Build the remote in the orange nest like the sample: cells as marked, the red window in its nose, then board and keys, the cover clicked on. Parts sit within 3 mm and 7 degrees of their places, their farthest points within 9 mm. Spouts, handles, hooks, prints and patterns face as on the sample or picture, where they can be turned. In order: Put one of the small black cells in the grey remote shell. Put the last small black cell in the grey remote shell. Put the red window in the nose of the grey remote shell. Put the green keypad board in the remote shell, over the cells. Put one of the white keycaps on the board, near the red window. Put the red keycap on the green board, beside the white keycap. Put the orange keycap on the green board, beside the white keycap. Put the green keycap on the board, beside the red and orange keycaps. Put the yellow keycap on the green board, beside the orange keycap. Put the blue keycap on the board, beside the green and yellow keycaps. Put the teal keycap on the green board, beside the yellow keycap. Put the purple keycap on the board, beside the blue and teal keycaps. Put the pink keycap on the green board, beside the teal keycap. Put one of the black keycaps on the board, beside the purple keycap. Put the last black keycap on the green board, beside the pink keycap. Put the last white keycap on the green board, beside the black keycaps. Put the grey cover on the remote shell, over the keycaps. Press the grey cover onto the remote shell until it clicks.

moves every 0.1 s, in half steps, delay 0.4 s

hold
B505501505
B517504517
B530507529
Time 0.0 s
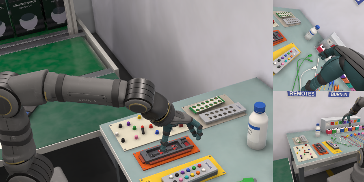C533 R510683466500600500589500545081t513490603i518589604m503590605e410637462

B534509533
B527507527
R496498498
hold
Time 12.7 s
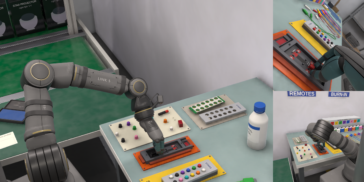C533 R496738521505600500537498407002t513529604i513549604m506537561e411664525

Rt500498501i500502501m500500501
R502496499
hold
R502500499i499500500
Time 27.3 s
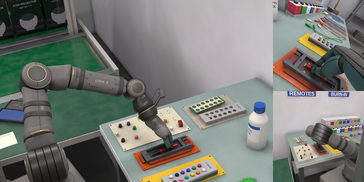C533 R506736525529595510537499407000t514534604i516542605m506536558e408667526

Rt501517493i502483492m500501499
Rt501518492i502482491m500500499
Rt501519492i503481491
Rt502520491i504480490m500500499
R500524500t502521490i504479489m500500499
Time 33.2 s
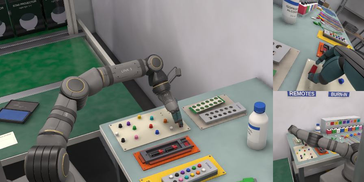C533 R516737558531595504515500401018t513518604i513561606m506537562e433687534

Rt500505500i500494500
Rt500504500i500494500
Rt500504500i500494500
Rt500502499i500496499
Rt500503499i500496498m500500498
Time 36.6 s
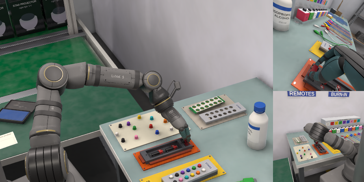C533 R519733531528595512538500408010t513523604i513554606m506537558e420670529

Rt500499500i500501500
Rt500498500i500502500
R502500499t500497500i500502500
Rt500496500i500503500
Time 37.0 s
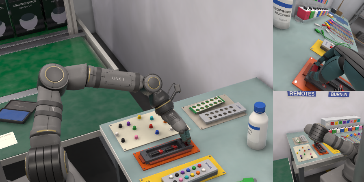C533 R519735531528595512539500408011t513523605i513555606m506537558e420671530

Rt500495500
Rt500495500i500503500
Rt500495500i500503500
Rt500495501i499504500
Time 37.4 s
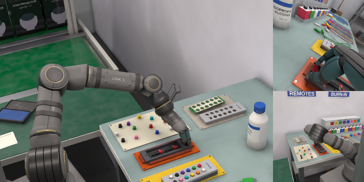C533 R519736531528595512539500408013t513522604i513557606m506537558e420671530

Rt500494501
Ri499504500
hold
Rt500493501
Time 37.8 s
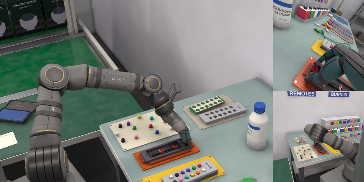C533 R519736531528595512539500408015t513520604i513557605m506537558e420671530

Ri500504501
hold
R501500502i499505501
R501488502t499492501
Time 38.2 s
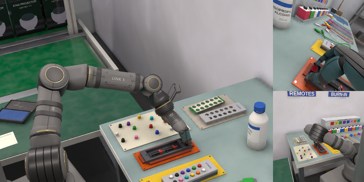C533 R519736531528595512539500408015t513520604i512558605m506537558e420671530

R502476503500496500500t499489500i499509500m500500501
R508466507500484503500t499489499i500511499m500500502
R511464514496470505500t500491499i501510499m500500503
R513472520495460509500t501496500i501506500m500500503
R517484525493454511500t501500500
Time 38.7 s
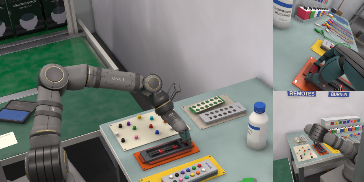C533 R519735531528595512539500408023t513514605i512562606m506537558e420671529

R517492525491452512500e518466478
R518496527491450512500t500501500m500500501
R516498528492450509500i500499500
R516498528492450509500
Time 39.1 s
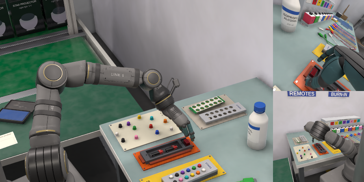C533 R520730533523596514552500415037t513505604i513572605m506537561e421666527

R515500529491450507500
R516498528491450507500
R516498531489450506500
R515498529489450506500
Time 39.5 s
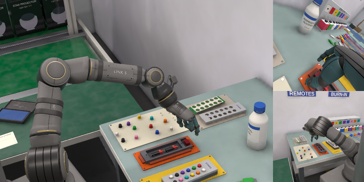C533 R523729538513598514573500432035t513507604i513572605m506537562e424662524

R515498529488450504500
R515500529488450504500
R515498529487450503500
R515498529487450503500
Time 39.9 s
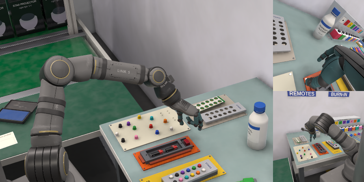C533 R525729543506599511589500454035t513507604i513572605m506537562e428659521

R515498529487450503500
R516498531487450500500e524500492
R515500529487450500500e519504498
R513500530489450499500e516508501
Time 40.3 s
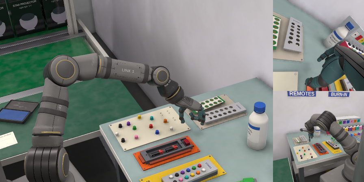C533 R527730547502600504598499480035t513507604i513572605m506537562e432657518

R512500529488450497500e516508501
R513498530488450497500e516508501
R512498529486450495500e517508502
R513498530489450496500e517508502
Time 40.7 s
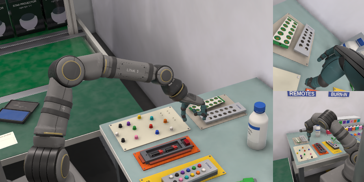C533 R529729552501600496599499511035t513507604i513572605m506537562e435657517

R512500529488448494500e517508502
R512500529489448493500e518510501
R512500529489448493500e518510501
R512500529491450492500e520510500
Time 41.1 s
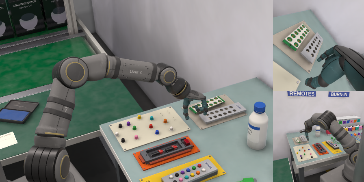C533 R531729556504599491594499534035t513507604i513572605m506537562e438659518

R511500527490450490500e520510500
R511500527490450490500e520510500
R511500527491450489500e518512501
R511498527491450489500e520514502
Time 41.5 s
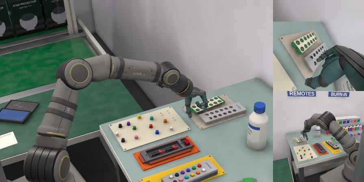C533 R533729561511599487581499559035t513507604i513572605m506537562e441660518

R511500527493450488500e520514502
R511500527493448488500e519518505
R511500527496448488500e521520507
R512500526496448488500e519524508
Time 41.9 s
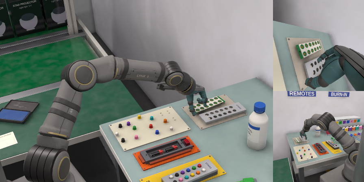C533 R535730565520597485562499578035t513507604i513572605m506537562e444662518

R511500524497450487500e520526510
R511500524497450487500e520530510
R511500524499450486500e523534510
R511500524499450486500e526538510
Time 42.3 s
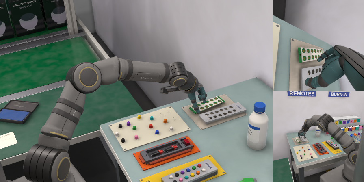C533 R537730571531595489535499594035t513507604i513572605m506537562e447665519

R511500524500450487500e527542509
R511498524502450486500e530546510
R511500524502450486500e534548504
R513500523502448486500e540554499
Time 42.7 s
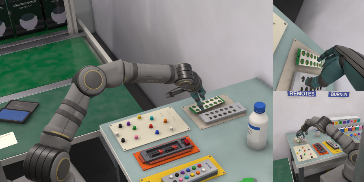C533 R539730574538592496511499599035t513507604i513572605m506537562e450670521

R511504524505448486500
R513506523506450488500
R510512520505458491500
R508514514504466492500
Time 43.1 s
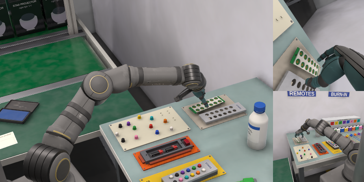C533 R541729579545589508484499599035t513507604i513572605m506537562e455678522

R506512508504478495500
hold
hold
hold
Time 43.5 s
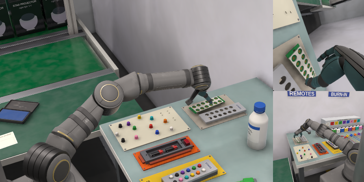C533 R543731583546586522459499591035t513507604i513572605m506537562e463685518

hold
hold
R500506500
R502514499
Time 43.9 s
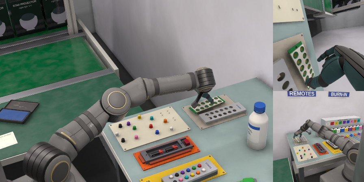C533 R543732584546585526453499588035t513507604i513572605m506537562e465687517

R502526499
R502532499
R502532499
R502526499
R500516497
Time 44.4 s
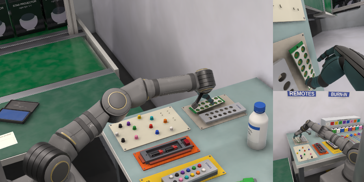C533 R543734584546585526453499588035t513507604i513572605m506537562e466688517

hold
hold
R500500500t500503500i500497500
Rt500505500i500495500
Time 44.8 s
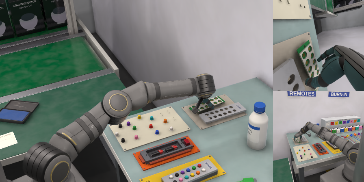C533 R543738584546585526453499588035t513507604i513572605m506537562e466690517

Rt500505500i500495500
Rt500505500i500495500
Rt500504500i500495500
Rt500504500i500495500
Rt500502500i500497500
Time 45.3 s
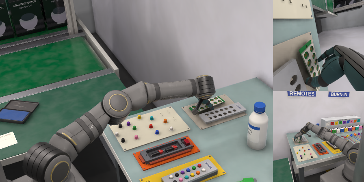C533 R543739584546585526453499588031t513510604i513568605m506537562e466690517

Rt500507499i501494499m500500498
Rt500508499i501493499m500500497
Rt500510499i501491499
Rm500500497
hold
Rm500500497
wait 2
